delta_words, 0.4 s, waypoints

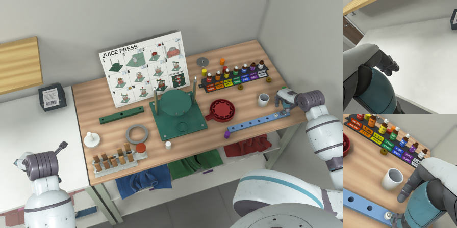R 529 1320 866, -1 100 0, -25 -1 97, 14, tips 21 34 153, 23 82 155, 8 55 92. L -511 1115 448, 0 100 0, 91 0 -41, 119, tips 21 14 152, 30 -130 154, 6 -130 154. Base. Camera 1406, -1 84 54, 100 1 0

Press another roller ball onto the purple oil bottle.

R down 6 tipaway 0 open 1t500500500i500500500m500500500 L right 0t500500500i500500500m500500500 B500500500
